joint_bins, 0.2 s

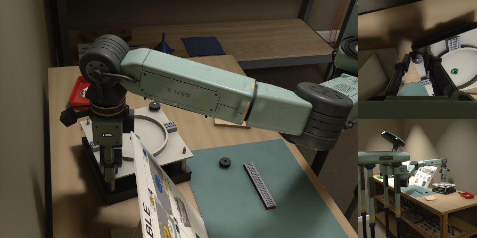R joints -45 109 89 71 72 97 -17, 825 80 105, 0 0 -100, -18 -98 0, 33. Torso joints 580. Base. Camera 880 662 703, -24 -74 -63, -96 25 7

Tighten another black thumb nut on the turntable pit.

128 132 134 129 122 123 52 70 128 128 128 128
